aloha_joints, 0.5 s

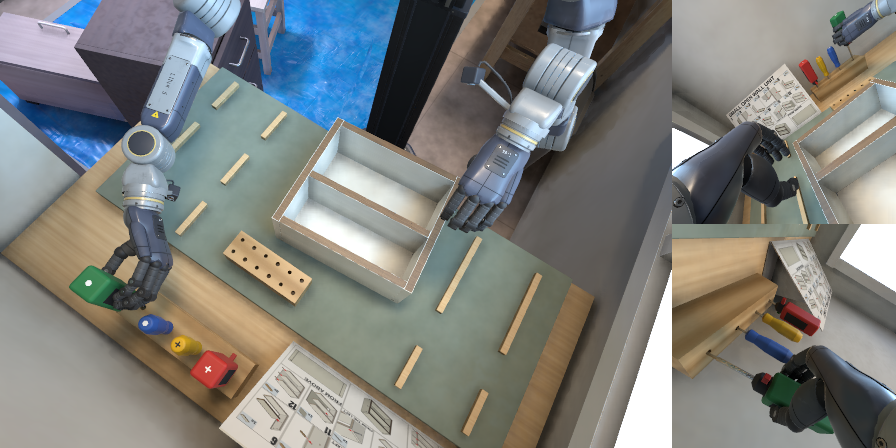R joints 37 57 -70 45 -41 16 6, 781 -266 199, 94 -27 -20, 26 96 -6, 36, tips 13 19 125, 21 70 126, 4 70 126, -12 70 122, -28 69 109. L joints 49 28 -55 129 20 -96 14, 440 186 257, 17 -2 -99, -97 17 -17, 33, tips 15 -22 124, 21 -71 125, 4 -71 125, -12 -71 122, -27 -73 109. Torso joints 683. Base. Camera 772 60 840, -35 -7 -93, -38 92 7
[0.861, 0.485, -0.965, 2.259, 0.344, -1.669, 0.239, 0.35, 0.015, -0.022, 0.124, 0.021, -0.071, 0.125, 0.004, -0.071, 0.125, -0.012, -0.071, 0.122, -0.027, -0.073, 0.109, 0.648, 0.991, -1.224, 0.787, -0.709, 0.279, 0.097, 0.38, 0.013, 0.019, 0.125, 0.021, 0.070, 0.126, 0.004, 0.070, 0.126, -0.012, 0.070, 0.122, -0.028, 0.069, 0.109, 0.683, 0.000, 0.000, 0.000]

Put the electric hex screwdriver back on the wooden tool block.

[0.859, 0.487, -0.965, 2.258, 0.344, -1.669, 0.241, 0.35, 0.015, -0.023, 0.124, 0.020, -0.070, 0.125, 0.004, -0.071, 0.125, -0.012, -0.071, 0.122, -0.028, -0.073, 0.109, 0.646, 0.991, -1.226, 0.782, -0.710, 0.280, 0.098, 0.22, 0.015, 0.052, 0.115, 0.021, 0.053, 0.121, 0.004, 0.060, 0.123, -0.012, 0.066, 0.121, -0.027, 0.067, 0.109, 0.683, 0.000, 0.000, 0.000]
